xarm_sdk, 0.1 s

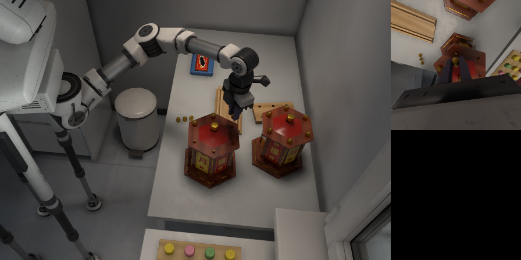R 788 -50 248, -1 0 -100, 39 -92 0, 17. Base. Camera 564 -792 1102, 8 62 -78, 100 -9 3
arm.set_servo_cartesian([787.7, -49.8, 247.9, -179.9, 0.5, 22.7])
arm.set_gripper_position(131)
base.move(0.0, 0.0, 0.0)

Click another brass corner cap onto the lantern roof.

arm.set_servo_cartesian([788.1, -49.0, 238.9, -180.1, 0.3, 22.6])
arm.set_gripper_position(0)
